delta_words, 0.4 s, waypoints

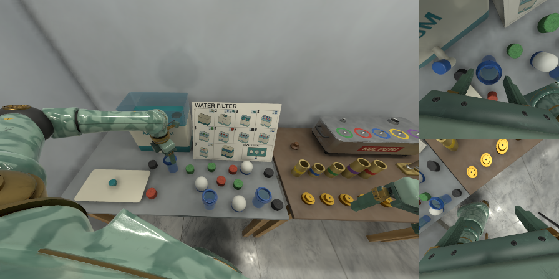R 421 368 86, 0 100 0, 91 0 -41, 110. L -186 524 370, 1 100 0, 68 -1 -73, 66. Base. Head 24 48. Camera 639, 0 74 67, 100 0 0

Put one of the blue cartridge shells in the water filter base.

R right 0 L left 1 down 11 tipaway 0 B500500500
